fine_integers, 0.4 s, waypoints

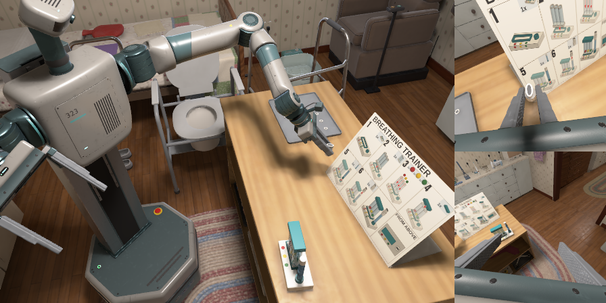R 484 -264 1251, 74 27 -62, 12 -95 -28, 128. L 680 539 892, 57 29 -77, 46 -89 0, 24. Base. Camera 975 -360 1780, -48 53 -70, 79 61 -7
48373,-26379,125106,-25802,143,-11739,12800,67972,53884,89218,-27349,-6570,-9843,2359,0,0,0

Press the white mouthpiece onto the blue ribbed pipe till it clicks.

48384,-26367,125085,-25807,138,-11727,12800,73088,37800,91941,-29553,-217,-10591,1252,-4,-1,0
